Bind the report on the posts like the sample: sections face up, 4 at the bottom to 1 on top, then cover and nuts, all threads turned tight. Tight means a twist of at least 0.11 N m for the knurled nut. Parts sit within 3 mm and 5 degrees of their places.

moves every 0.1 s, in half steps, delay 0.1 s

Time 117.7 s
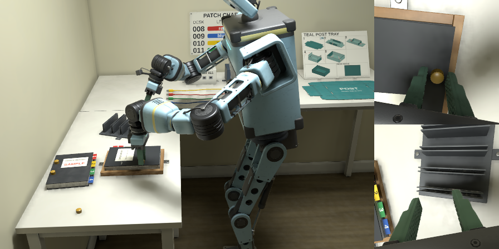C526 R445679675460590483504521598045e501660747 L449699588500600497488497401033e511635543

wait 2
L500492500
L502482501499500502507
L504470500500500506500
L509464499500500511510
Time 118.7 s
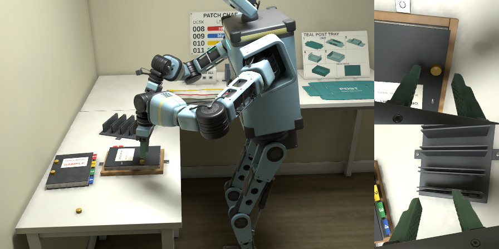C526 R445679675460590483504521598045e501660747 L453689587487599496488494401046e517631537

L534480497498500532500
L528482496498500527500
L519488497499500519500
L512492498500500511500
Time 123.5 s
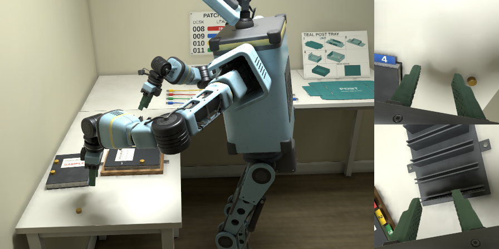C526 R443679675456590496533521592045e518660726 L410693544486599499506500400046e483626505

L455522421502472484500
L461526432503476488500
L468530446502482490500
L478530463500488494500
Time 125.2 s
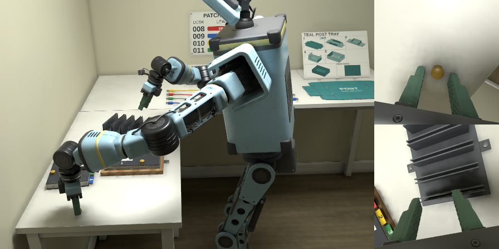C526 R443679675456590496533521592045e518660726 L400708525500600500530500404034e475633516

hold
L502502501
L502500501500500500466
L500500500
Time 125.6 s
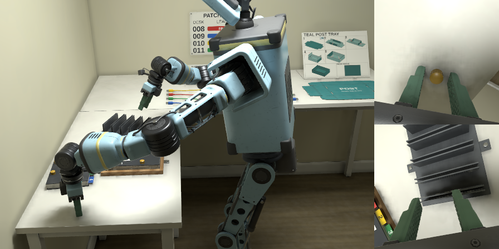C526 R443679675456590496533521592045e518660726 L401709525500600500530500404034e475634515

hold
hold
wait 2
L501492503500498500500
L503484508500496500500
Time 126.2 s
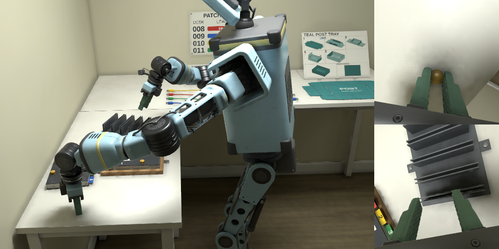C526 R443679675456590496533521592045e518660726 L401709525500600500530500405017e475634516

L511472520501490498500
L518466535499484497500
L526462558499478497500
L532462574500472496500
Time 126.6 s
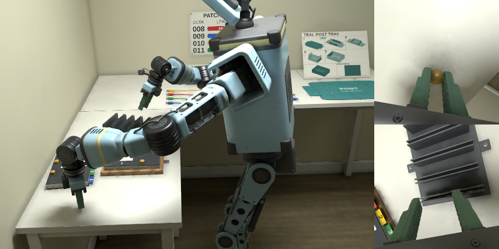C526 R443679675456590496533521592045e518660726 L403704529500600500537500407017e477632513

L535466588500468496500
L537472595500468496500e495492502
L538478598501468498500e491496507
L540482598501468498500e490502513
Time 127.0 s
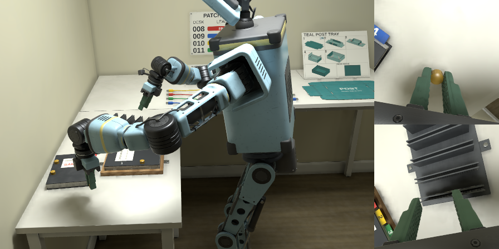C526 R443679675456590496533521592045e518660726 L410696547502600499556498417017e477630512

L540484598500466500500
L541488595500466500500
L544494587500466500500
L542492578500466500500
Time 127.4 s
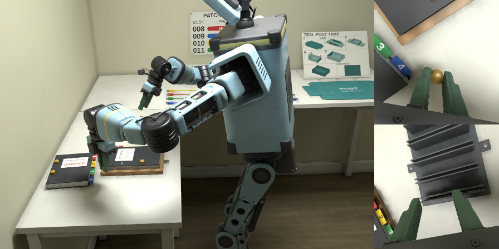C526 R443679675456590496533521592045e518660726 L419693568501600499575498433017e474631515

L537496563502472501500
L529502546502478501500
L517506527500486500500
L509506515501492498500
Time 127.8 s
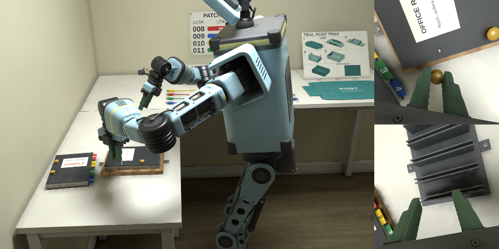C526 R443679675456590496533521592045e518660726 L426692582500600500587500450017e472633519

hold
hold
hold
L501502503499500502500
L503506510497500501500
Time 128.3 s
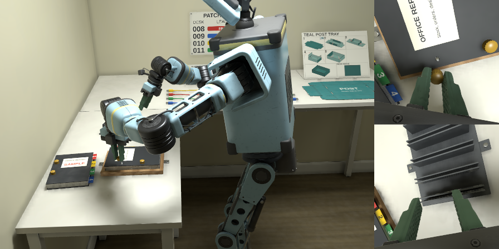C526 R443679675456590496533521592045e518660726 L428693584500600500589500453017e472634520

L507510516497500501500
L506512517497500501500
L506514511497500501500
L502516505
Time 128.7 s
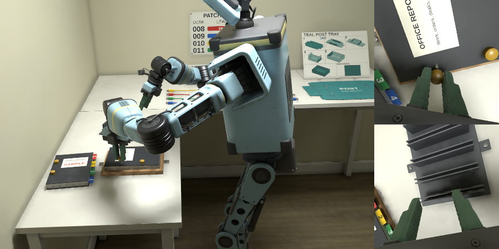C526 R443679675456590496533521592045e518660726 L428695586499600498589500454017e471635522

L501516503
L500516500
L500512500
L500510500500506500500
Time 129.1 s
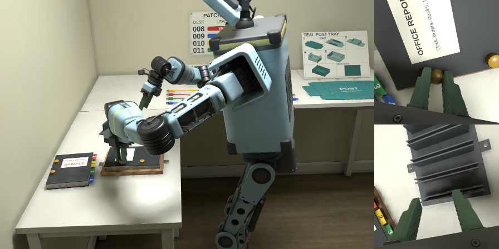C526 R443679675456590496533521592045e518660726 L429698587499600498589500454017e471637523

L500504500500540500500
L500504500500576500500
L500504500500594500500
L500504500500598500500
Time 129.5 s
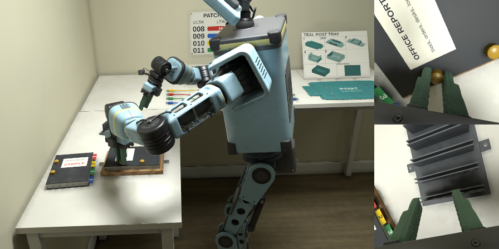C526 R443679675456590496533521592045e518660726 L429699587499600498572499431017e471636523

L500504500500598500500
L500504500500600500500
L500504500500598500500
L500504500500598500500
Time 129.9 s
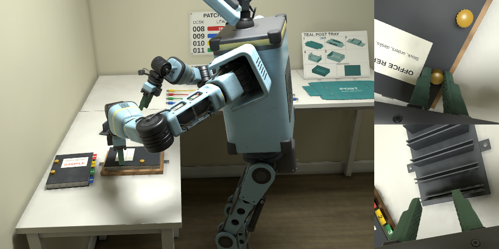C526 R443679675456590496533521592045e518660726 L429699587499600498509498400017e470635523

L500504500500598500500
L501504498500592500500
L501504498498558499500
L501504498498522499500
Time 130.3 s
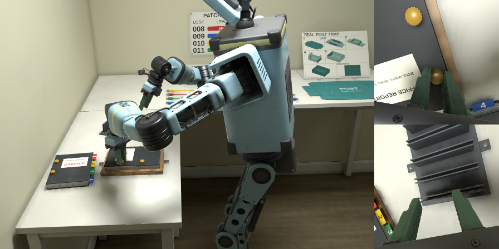C526 R443679675456590496533521592045e518660726 L429699587499600498442498418017e470633523

hold
hold
L501502498500500500510
L499502497500494500500
